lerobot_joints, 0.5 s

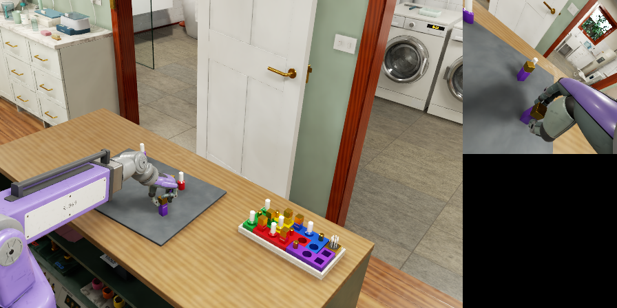R joints -27 77 33 -19 -44 31, 605 257 67, 0 0 -100, 99 10 0, 29, tips 15 25 122, 23 70 123, 7 70 123, -9 32 78, -18 32 70. Torso joints 702. Base. Camera 9 -794 982, 55 66 -52, 78 -62 5
{"j1.pos": -27.3, "j2.pos": 77.2, "j3.pos": 33.4, "j4.pos": -18.7, "j5.pos": -43.5, "j6.pos": 31.1, "grip.pos": 32, "thumb_x.pos": 14.7, "thumb_y.pos": 25.4, "thumb_z.pos": 121.9, "index_x.pos": 23.4, "index_y.pos": 70.0, "index_z.pos": 122.8, "middle_x.pos": 6.7, "middle_y.pos": 69.7, "middle_z.pos": 122.8, "ring_x.pos": -8.8, "ring_y.pos": 31.6, "ring_z.pos": 78.5, "little_x.pos": -18.1, "little_y.pos": 31.8, "little_z.pos": 70.3, "t1.pos": 702.1, "forward.pos": 0.0, "left.pos": 0.0, "turn_left.pos": 0.0}

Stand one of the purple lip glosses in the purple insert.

{"j1.pos": -27.3, "j2.pos": 77.2, "j3.pos": 33.4, "j4.pos": -18.7, "j5.pos": -43.5, "j6.pos": 31.1, "grip.pos": 17, "thumb_x.pos": 14.9, "thumb_y.pos": 31.0, "thumb_z.pos": 122.0, "index_x.pos": 23.4, "index_y.pos": 61.5, "index_z.pos": 122.9, "middle_x.pos": 6.2, "middle_y.pos": 62.7, "middle_z.pos": 123.0, "ring_x.pos": -8.8, "ring_y.pos": 31.1, "ring_z.pos": 77.2, "little_x.pos": -17.8, "little_y.pos": 32.2, "little_z.pos": 70.2, "t1.pos": 702.1, "forward.pos": 0.0, "left.pos": -0.1, "turn_left.pos": 0.0}
